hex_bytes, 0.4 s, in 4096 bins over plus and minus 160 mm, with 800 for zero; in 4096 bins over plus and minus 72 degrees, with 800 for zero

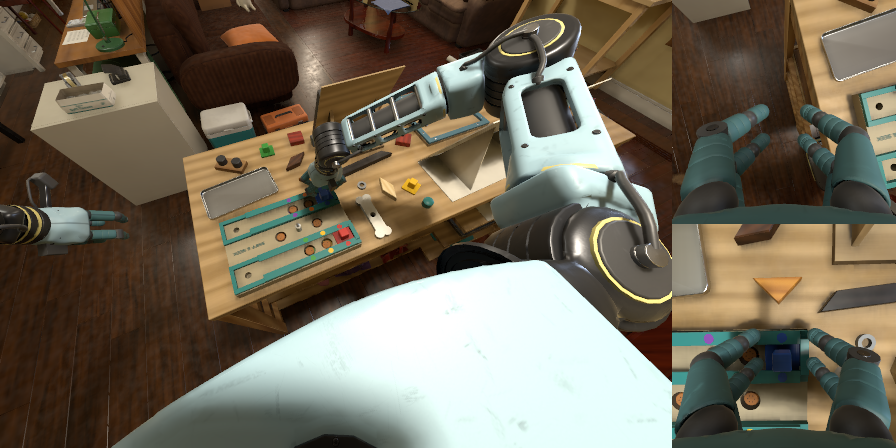R -40 523 420, -14 94 32, 92 0 40, 48, tips 19 -32 131, 19 32 131, -19 34 132, -19 -32 131. L -494 436 226, -7 90 42, 99 0 17, 32, tips 19 24 131, 19 -23 131, -19 -24 131, -19 24 131. Base. Camera 601, 0 88 48, 100 0 0

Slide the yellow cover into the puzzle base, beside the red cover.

764CEC7607467F79EE9098008008008008008008008008008008008007FF8057FC800800800B66800800800800800800800800800800800800800800800
